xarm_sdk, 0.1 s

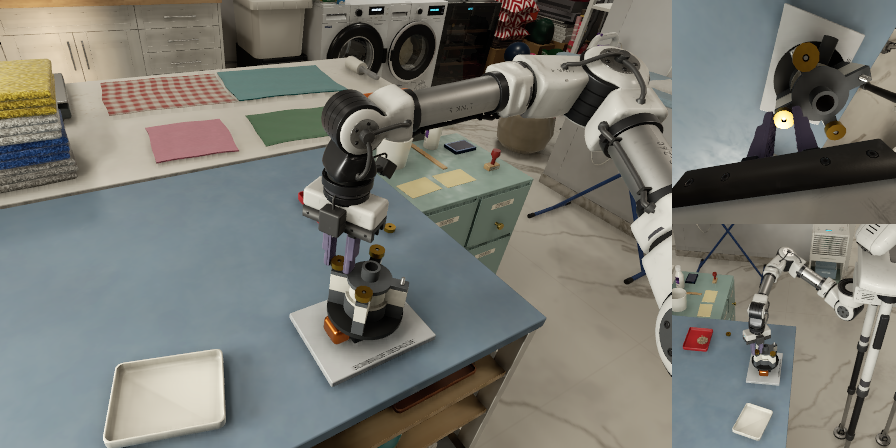R 619 219 142, -1 0 -100, -84 -55 0, 23. Base. Camera 189 476 582, 70 -40 -60, -45 -89 7
arm.set_servo_cartesian([618.6, 218.6, 142.2, 179.8, 0.4, -56.9])
arm.set_gripper_position(177)
base.move(0.0, 0.0, 0.0)

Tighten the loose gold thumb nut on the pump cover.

arm.set_servo_cartesian([619.4, 217.9, 142.2, 179.6, 0.3, -69.6])
arm.set_gripper_position(293)
base.move(-0.2, 0.1, 0.0)
